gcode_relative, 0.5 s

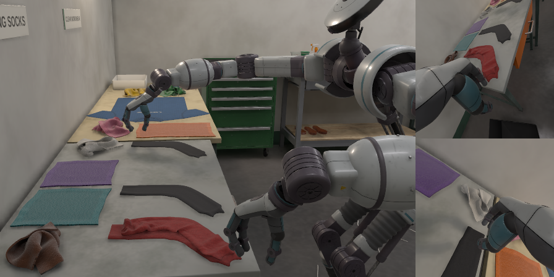R 925 -472 886, -1 0 -100, 100 -8 -1, 40, tips 21 28 153, 30 88 155, 6 88 154. L 608 576 880, -2 2 -100, -70 72 3, 50, tips 21 -23 153, 30 -93 155, 6 -93 154. Base. Camera 818 1332 1394, -12 -95 -30, -99 12 1

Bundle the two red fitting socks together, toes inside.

T1 G91 G1 X0.0 Y0.0 Z0.0 A0.0 B0.0 C0.0 S40.4
T2 G91 G1 X11.5 Y-25.2 Z-8.6 A-1.6 B0.1 C-1.8 S49.9
